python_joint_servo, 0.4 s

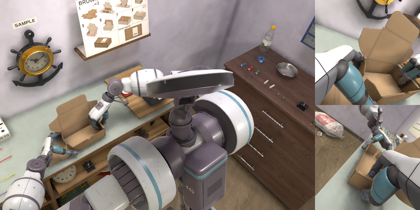R joints 77 38 -81 97 93 -50 -45, 609 7 37, -1 8 -100, -4 100 8, 5, tips 22 35 152, 26 65 151, 9 56 75. L joints 37 60 -51 101 131 -14 -10, 609 186 33, -2 -88 -47, -100 3 0, 119, tips 21 16 150, 30 -133 152, 5 -133 152. Torso joints 516. Base. Camera -292 508 1367, 47 -49 -74, -63 -77 11
right.servo_j([1.337, 0.669, -1.422, 1.700, 1.628, -0.866, -0.793])
right.gripper.move(0.005)
right.move_thumb(0.022, 0.035, 0.152)
right.move_index(0.026, 0.065, 0.151)
right.move_middle(0.009, 0.056, 0.075)
left.servo_j([0.641, 1.045, -0.891, 1.770, 2.295, -0.253, -0.178])
left.gripper.move(0.119)
left.move_thumb(0.021, 0.016, 0.150)
left.move_index(0.030, -0.133, 0.152)
left.move_middle(0.005, -0.133, 0.152)
torso.move(0.516)
base.move(0.000, 0.000, 0.000)

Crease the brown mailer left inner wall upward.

right.servo_j([1.387, 0.627, -1.474, 1.706, 1.528, -0.928, -0.670])
right.gripper.move(0.028)
right.move_thumb(0.021, 0.025, 0.153)
right.move_index(0.022, 0.088, 0.154)
right.move_middle(0.009, 0.056, 0.088)
left.servo_j([0.636, 1.043, -0.890, 1.766, 2.295, -0.254, -0.181])
left.move_thumb(0.021, 0.017, 0.150)
left.move_index(0.030, -0.133, 0.151)
